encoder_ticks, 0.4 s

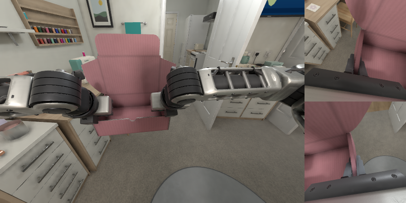R joints 101 38 -87 129 60 -92 90, 447 -100 223, 67 0 -74, 0 -100 0, 9. L joints 101 43 -88 131 61 -90 87, 445 125 223, 66 0 -75, 0 -100 0, 9. Torso joints 365. Base. Head -8 32. Camera 129 -13 460, 84 -12 -53, -14 -99 0
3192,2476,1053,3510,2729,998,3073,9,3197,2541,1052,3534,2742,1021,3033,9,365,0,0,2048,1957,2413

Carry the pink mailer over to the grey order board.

3193,2476,1054,3510,2736,997,3068,0,3197,2541,1052,3539,2735,1019,3044,0,365,111,0,2048,1957,2413
